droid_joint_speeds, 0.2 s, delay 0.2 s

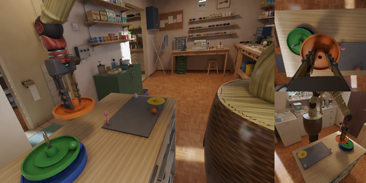R joints -14 33 25 73 0 50 4, 693 162 238, 0 0 -100, 18 -98 0, 37. Torso joints 412. Base. Camera 174 428 458, 53 -76 -37, -84 -54 -10

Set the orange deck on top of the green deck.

[-0.29, 0.20, -0.12, -0.25, 0.00, 0.16, 0.29, 0.80, 0.000, 0.000, 0.000, 0.00]
